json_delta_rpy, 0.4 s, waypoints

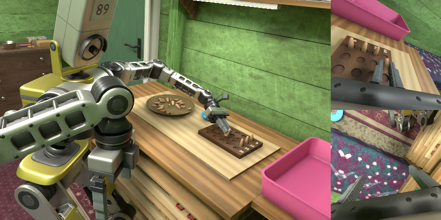R 318 -346 254, 0 0 -100, 0 100 0, 110. L 558 314 77, 58 -71 -40, -68 -70 24, 15. Base. Camera 487 -716 636, -18 88 -43, 97 23 6

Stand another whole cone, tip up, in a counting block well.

{"right": {"position": {"x": 0.1, "y": -0.1, "z": -0.1}}, "left": {"position": {"x": 38.4, "y": -51.9, "z": -11.3}, "rotation": {"roll": 6.1, "pitch": -13.9, "yaw": -5.5}, "grip": 0.10}}
